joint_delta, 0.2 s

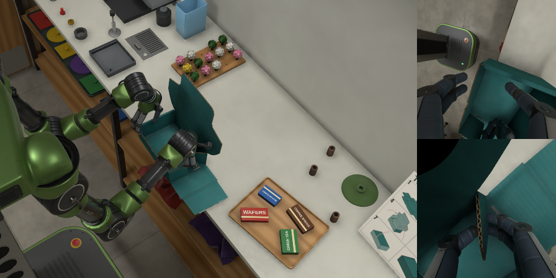R joints -11 11 95 20 -68 138, 599 -96 18, 15 -7 -99, -65 -76 -4, 0, tips 0 -7 144, 12 7 145, -12 6 143. L joints -19 14 109 -14 -97 -156, 519 85 103, -18 -3 -98, 97 17 -19, 66, tips 0 42 145, 12 -41 146, -12 -41 146. Torso joints 590. Base. Camera -76 -942 1679, 38 44 -81, 80 -60 5

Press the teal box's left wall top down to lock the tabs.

R501499477500511491500t500528483i500478488m500479491 L518507493505513485507t500504500i500497500m500497500 T499 B500500500
